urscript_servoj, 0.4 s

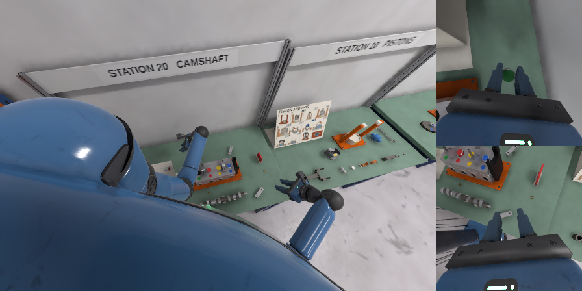R joints 13 -8 114 40 -98 106, 424 -150 207, 22 60 -77, 94 -34 0, 35. L joints 16 7 84 -38 -96 -84, 409 453 129, -25 57 -78, 91 41 1, 29. Torso joints 845. Base. Camera 91 31 936, 46 24 -85, 46 -89 0
servoj([0.2249, -0.1344, 1.9922, 0.6953, -1.7141, 1.8493]) # right
rq_move(161) # right
servoj([0.2791, 0.1263, 1.4650, -0.6717, -1.6697, -1.4630]) # left
rq_move(178) # left
set_torso([0.845])
set_base([0.000, 0.000, 0.0000])

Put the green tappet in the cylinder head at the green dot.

servoj([0.2261, -0.1354, 1.9933, 0.6961, -1.7143, 1.8484]) # right
servoj([0.1233, -0.0633, 1.7712, -0.4821, -1.9314, -1.1821]) # left
rq_move(255) # left
set_base([0.000, 0.000, -0.0003])
